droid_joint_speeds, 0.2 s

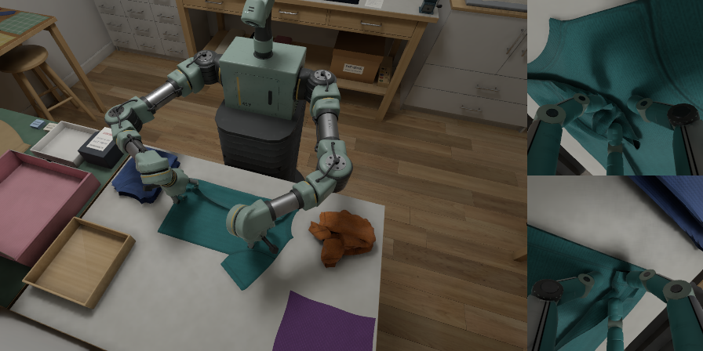R joints 82 33 -81 93 151 -133 -68, 448 -165 26, -35 0 -93, -93 1 35, 31, tips 0 -24 146, 20 11 147, -20 12 147. L joints 89 21 -90 68 -122 129 2, 526 134 29, -36 0 -93, 93 -1 -36, 33, tips 0 25 147, 21 -12 147, -21 -12 147. Torso joints 261. Base. Camera 885 267 863, -56 -17 -81, -29 96 0

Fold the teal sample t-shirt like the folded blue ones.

[-0.01, -0.01, 0.01, -0.01, -0.03, 0.00, -0.01, 0.74, 0.000, 0.000, 0.000, 0.000, 0.000, 0.000, 0.000, 0.000, 0.000, 0.00, 0.00, 0.00, 0.01, -0.01, -0.02, 0.02, 0.75, 0.000, 0.000, 0.000, 0.000, 0.000, 0.000, 0.000, 0.000, 0.000, 0.000, 0.000, 0.000, 0.00]
